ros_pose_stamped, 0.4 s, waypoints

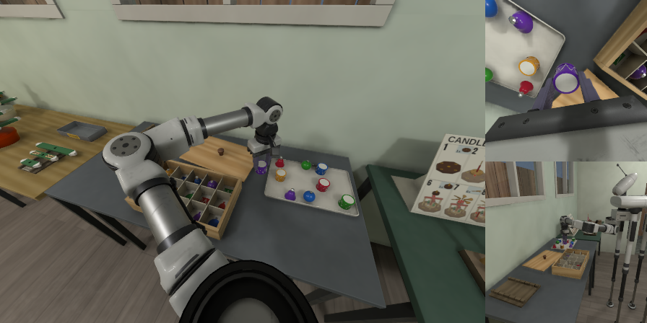R 704 -34 132, 0 0 -100, -53 85 0, 44. Base. Camera 252 6 582, 71 5 -70, 8 -100 0
pose: {position: {x: 0.7036, y: -0.0342, z: 0.1321}, orientation: {x: 0.276, y: -0.961, z: -0.003, w: 0.000}}
gripper: {position: 0.0436}
base: {forward: 0.0000, left: 0.0000, turn_left: 0.000}

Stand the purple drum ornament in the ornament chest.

pose: {position: {x: 0.6819, y: 0.1145, z: 0.1321}, orientation: {x: 0.278, y: -0.960, z: -0.004, w: 0.003}}
gripper: {position: 0.0405}
base: {forward: 0.0000, left: -0.0001, turn_left: 0.000}
